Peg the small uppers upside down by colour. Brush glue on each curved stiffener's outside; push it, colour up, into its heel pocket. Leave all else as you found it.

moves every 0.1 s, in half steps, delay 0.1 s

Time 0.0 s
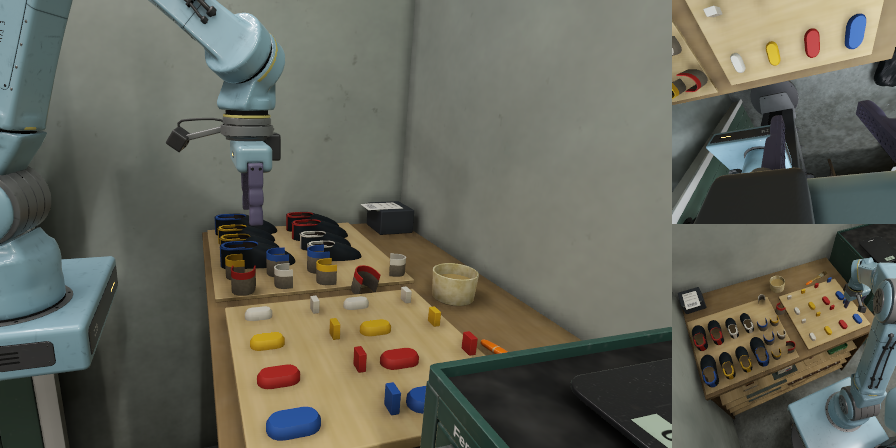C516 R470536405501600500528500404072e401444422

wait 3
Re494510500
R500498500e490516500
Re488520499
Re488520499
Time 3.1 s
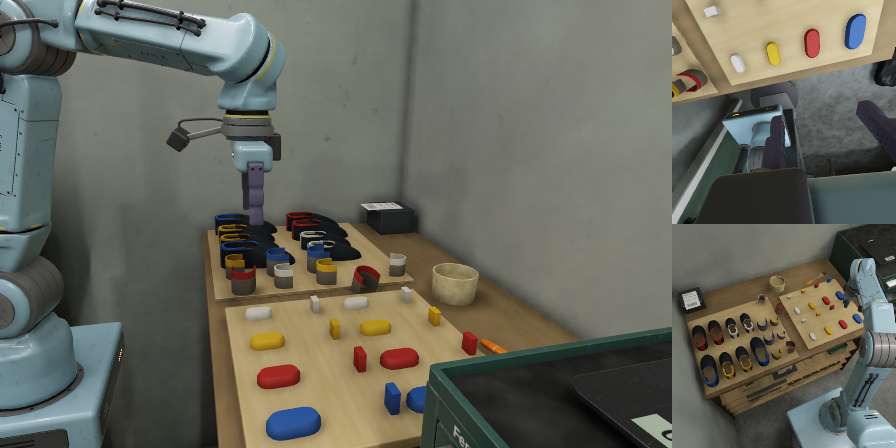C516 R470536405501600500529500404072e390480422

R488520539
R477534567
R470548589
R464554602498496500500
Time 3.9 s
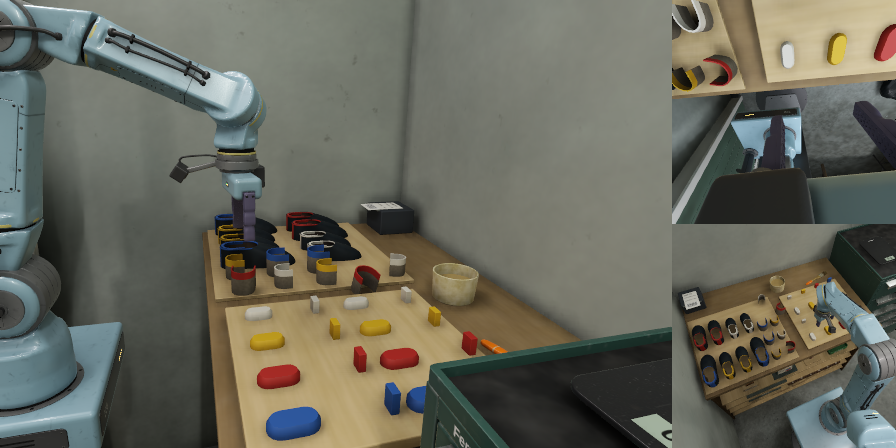C516 R459554439501600499546499411069e381479425

R475540579490416496500
R481534565484412493500
R484530555480412489500
R486528551479412487500
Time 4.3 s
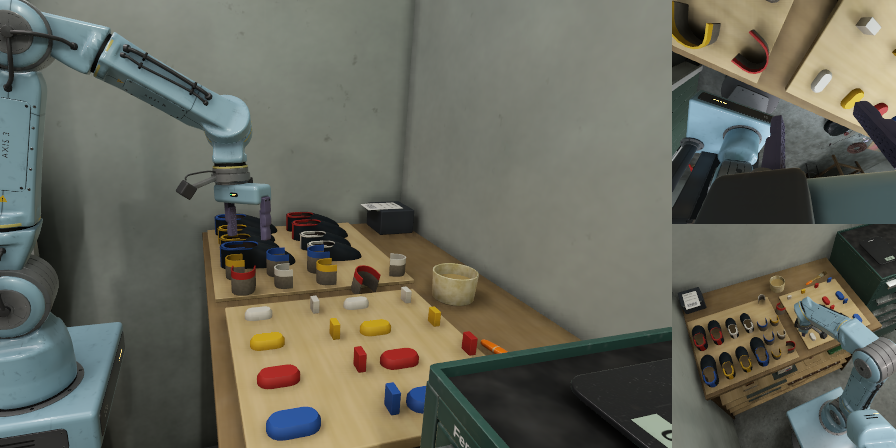C516 R454562456508599491589489456069e381479428

R488528549477414487500
R488526551473416483500
R488524553471416481500
R488524553471416479500
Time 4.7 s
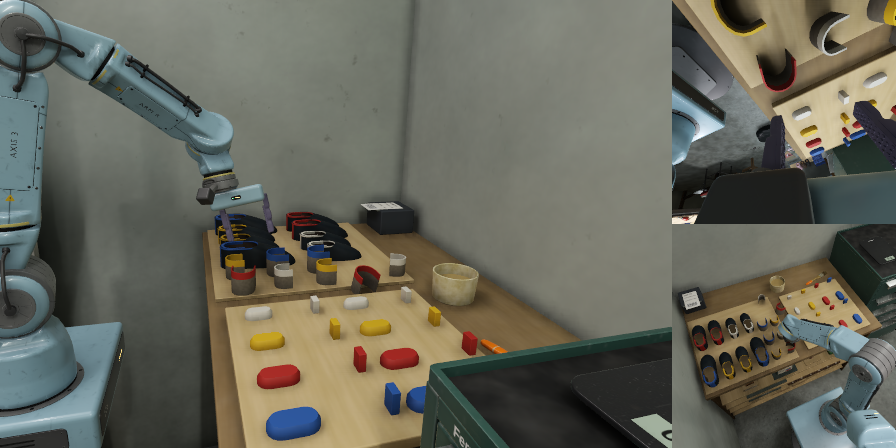C516 R451569469531594484592475531069e381479432

R490526554469416477500
R490524556469418475500
R490522556471420475500
R490520552473424475500
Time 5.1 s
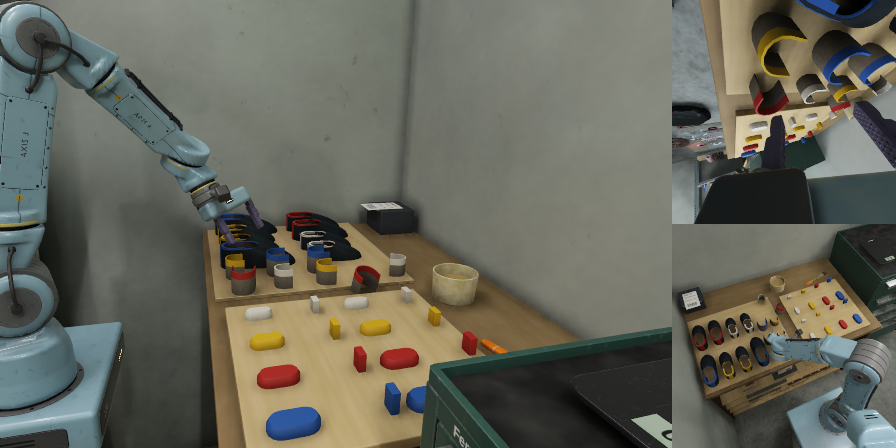C516 R448574480553584488556475579069e381479435

R492520550473428473500
R492518548475432473500
R490518548475432473500
R490514542479442477500
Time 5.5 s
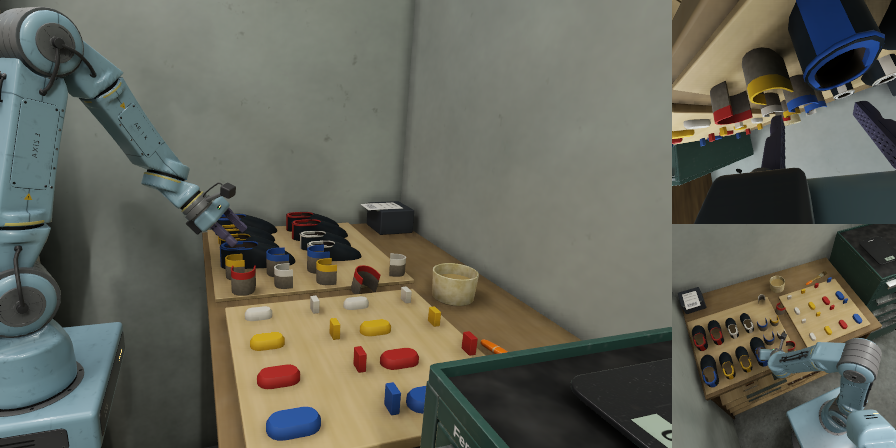C516 R446578492572569509496491600069e383481441

R493510532485458485500
R497506518492474490500
hold
R500500502500498498500
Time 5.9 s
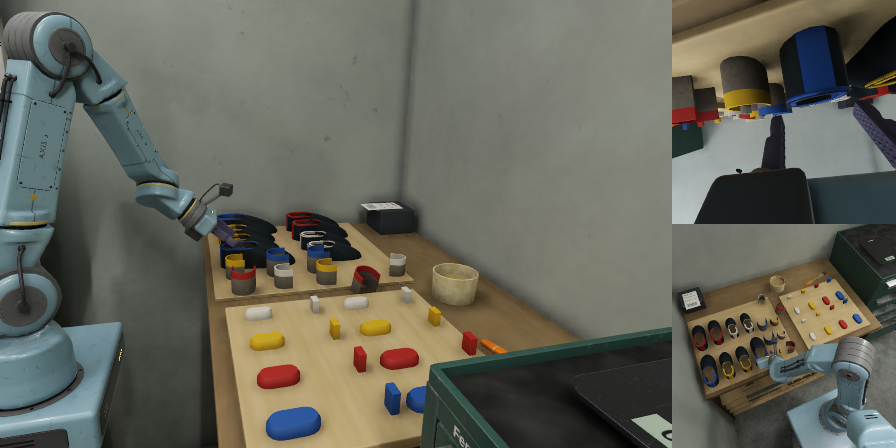C516 R445580496574565520474500597069e385481443

hold
hold
hold
R506526504500498500500
R510552508
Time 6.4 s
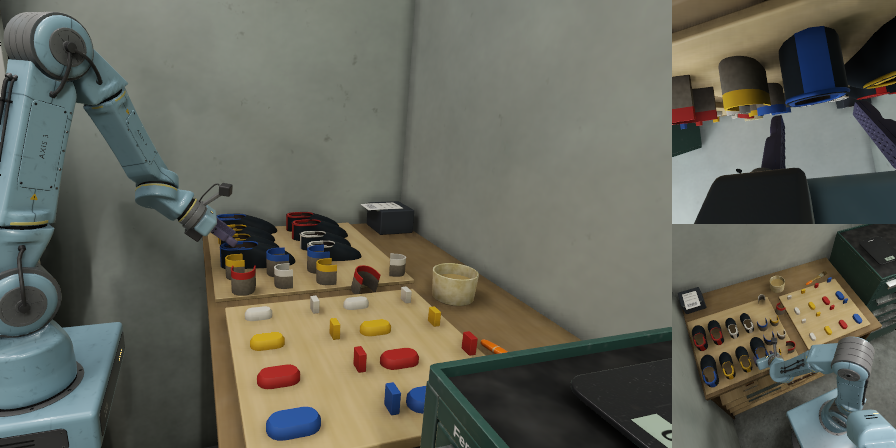C516 R445581496574564520474500597069e387482445

R510556510
R504542508
R500524506
hold
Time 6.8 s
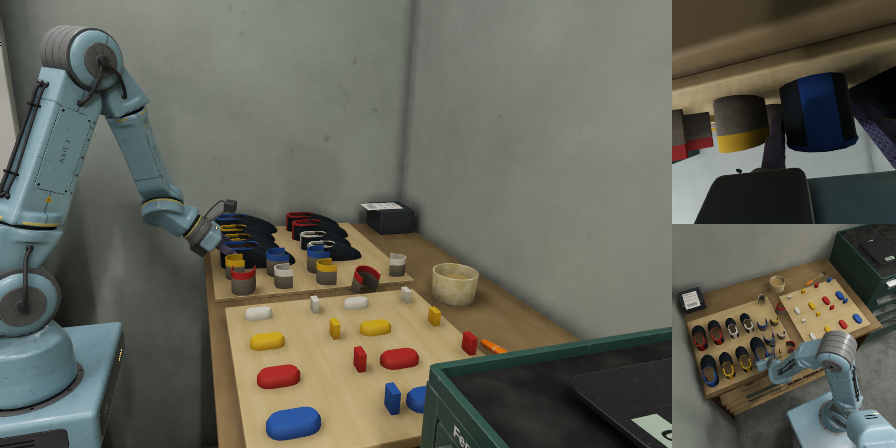C516 R446591498574564520473500596069e394486452

R500500500
R500500500500500500487
hold
hold
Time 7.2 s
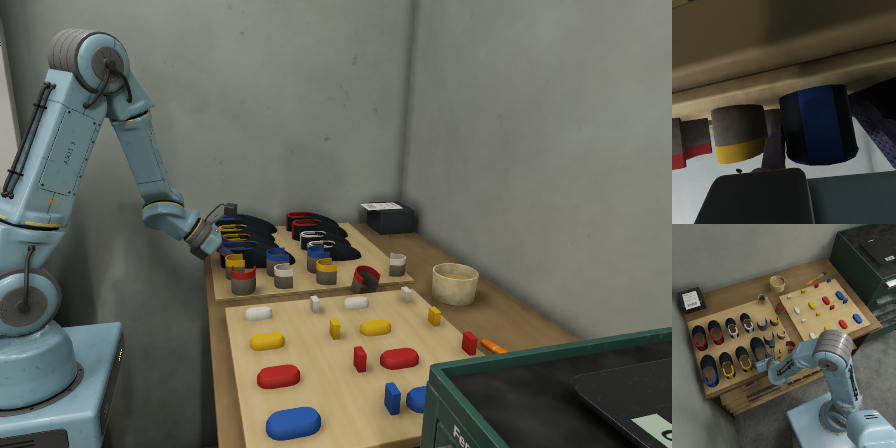C516 R446592498574564520473500596063e395486453

hold
hold
hold
R500484500
R500464500502502502500
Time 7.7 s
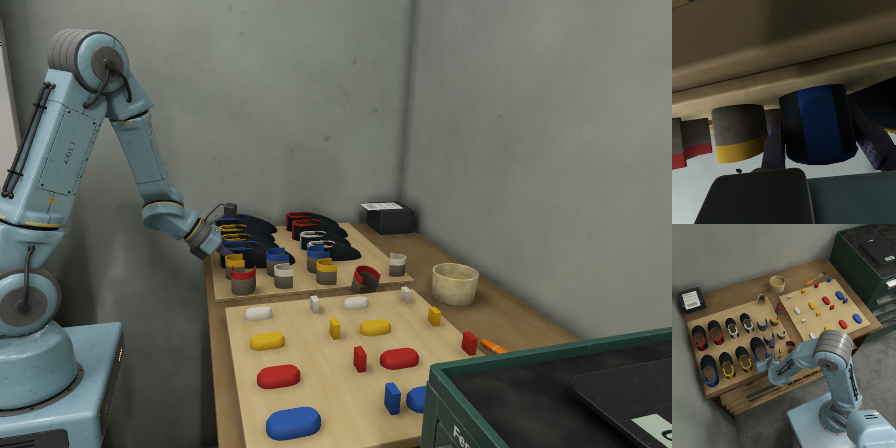C516 R446591498574564520473500596058e395486453

R500446502512510503500
R502436504524522507500
R502440506540536510500
R504450508555548514500
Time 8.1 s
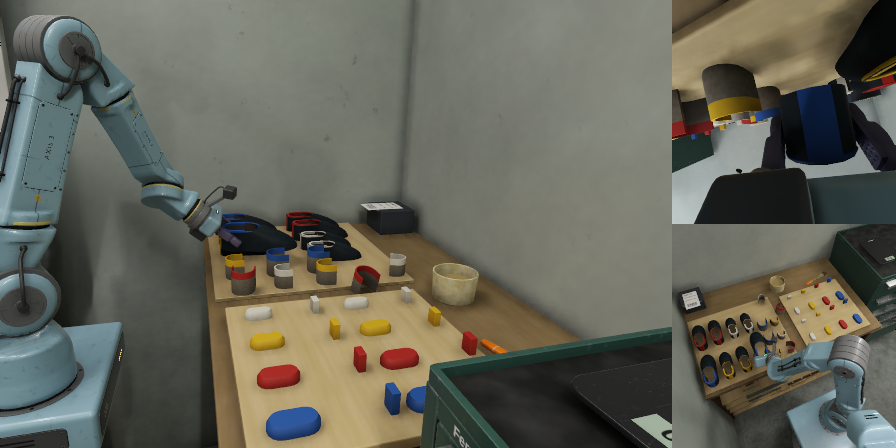C516 R446578499574564520490481598058e385481443

R505460512563554517500
R503462514565556517500
R505466518567558517500
R507470520567556517500
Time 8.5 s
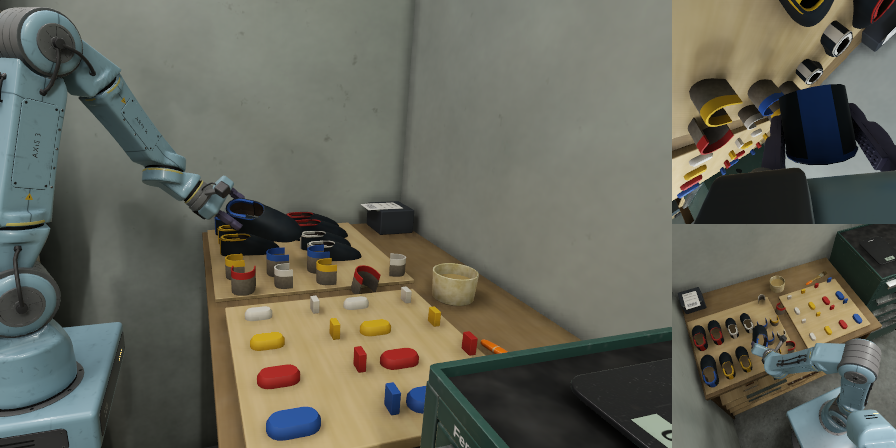C516 R447570502574564520528444578058e382480440

R507470524567556517500
R507470526565558517500
R511468526565558519500
R513464525565556517500
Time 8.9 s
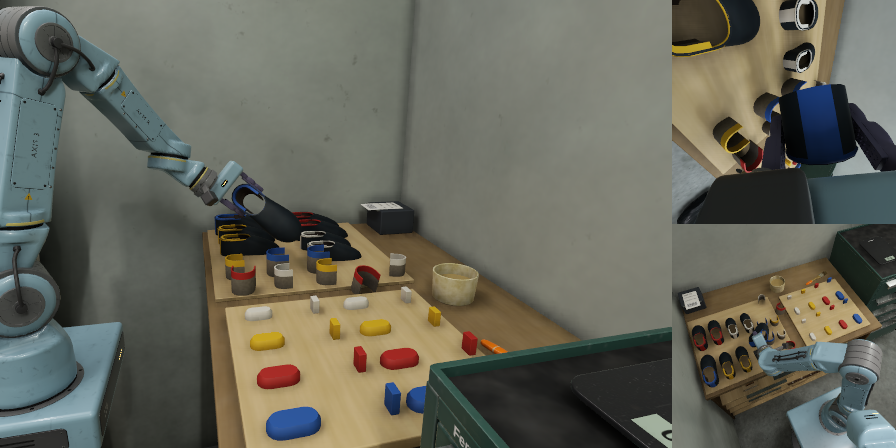C516 R449563507574564520560424523058e382480439

R515460525567556517500
R517462527567558517500
R519464525565558517500
R521466525565558517500
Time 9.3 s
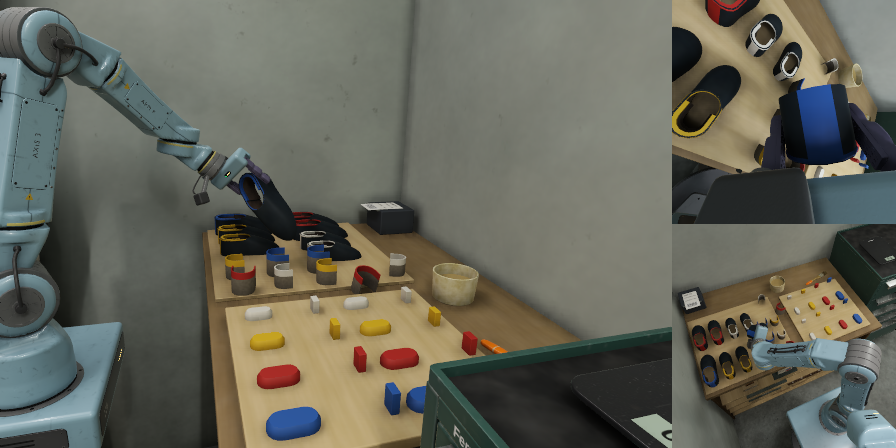C516 R453554513574564520564442450058e383480440

R525472521565556517500
R527478519565556515500
R527494517559550513500
R521512513549542512500
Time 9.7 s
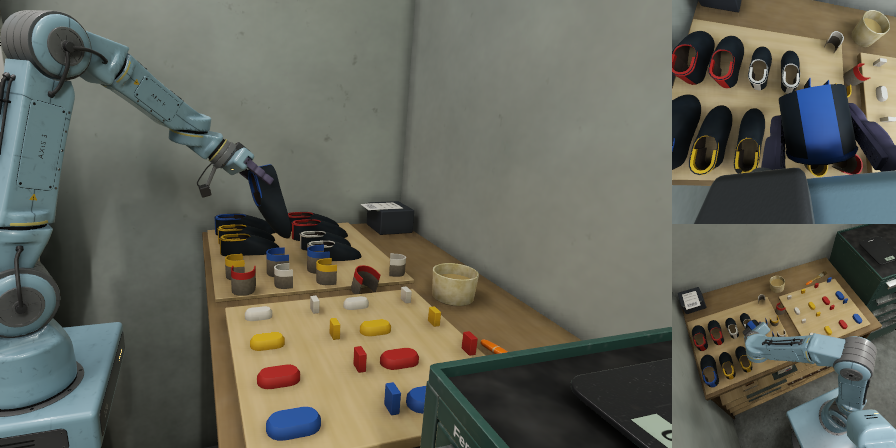C516 R458549517574564520543478412058e385481442

R510544508530528511500
R496568502515514511500
R474578493503506518500
R453576486495502528500
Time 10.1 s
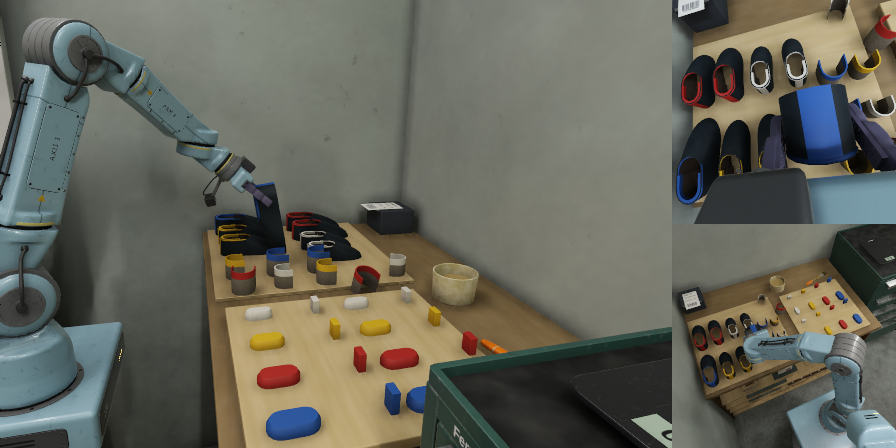C516 R458563518570569519526500403058e390483447

R443576484488500539500
R445584484486498549497
R451584486484498555500
R459578488484500557500
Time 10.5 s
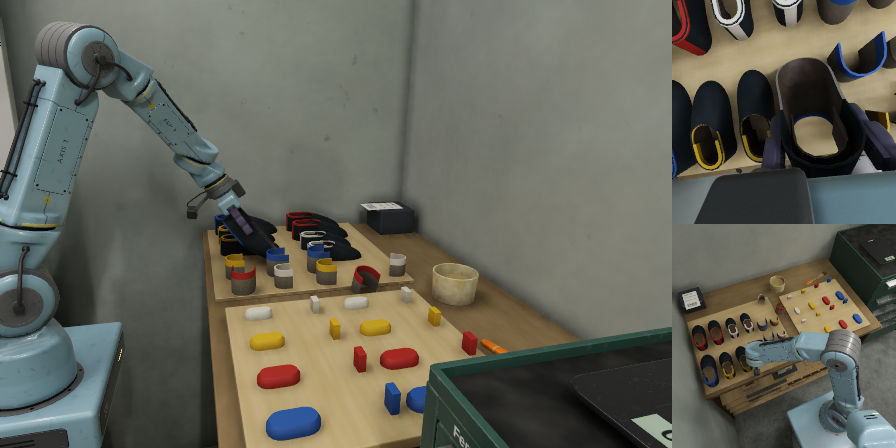C516 R445579515543589511526499403058e396485449

R472566493486500553500
R480552495488498545500
R490542498493498530500
R498530500497498518500
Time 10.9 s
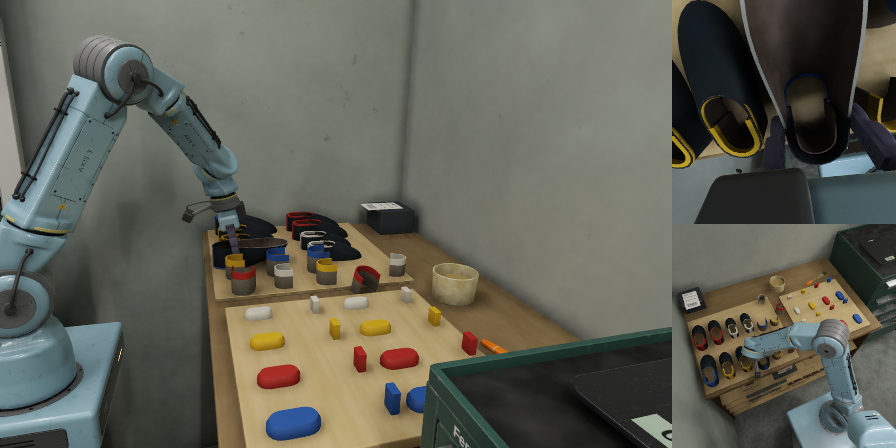C516 R441589514516599503526499403059e406490451

R500508498
R504486496
R508456492
R509434488
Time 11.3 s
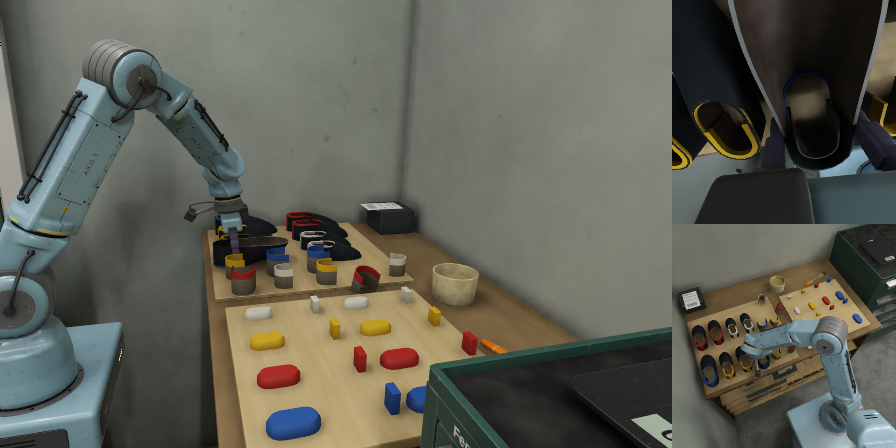C516 R441588513510599502526500404058e409491450

R517434475
R530446459
R545466436e492486454
R557484419500500502500
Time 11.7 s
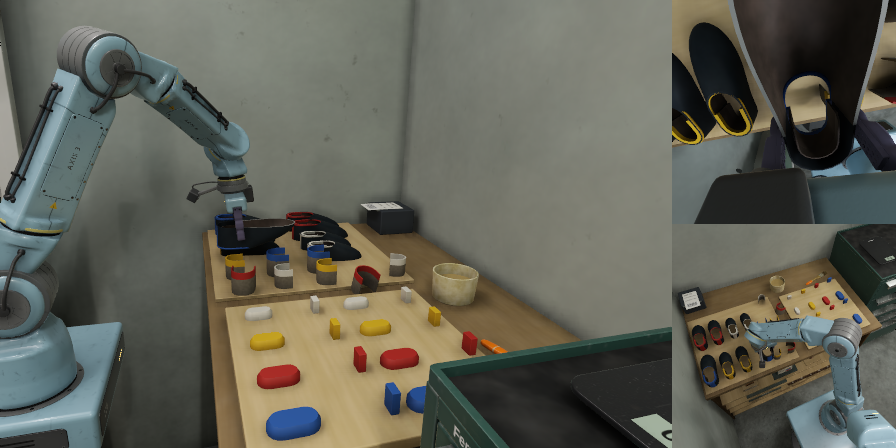C516 R448575504511599503527500404058e404486441

R566496407
R566498405
R568500403
R568500405
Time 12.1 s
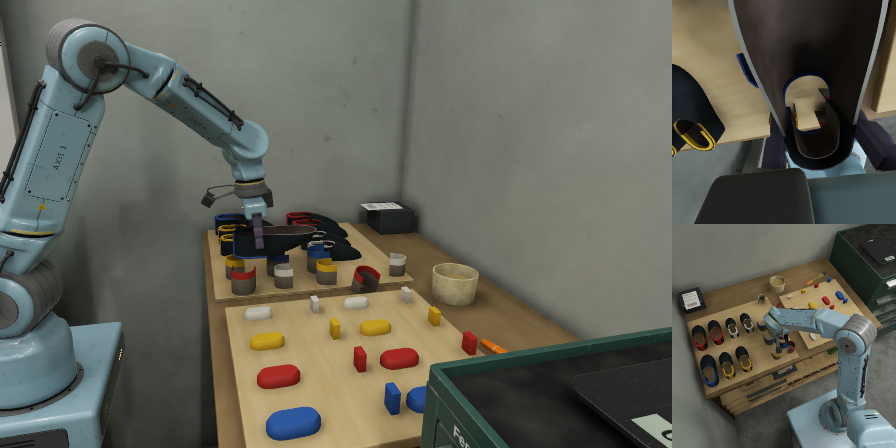C516 R462574483510599503527500404058e404485432

R568500405
R566498405500500500500
R566500405
R568500405
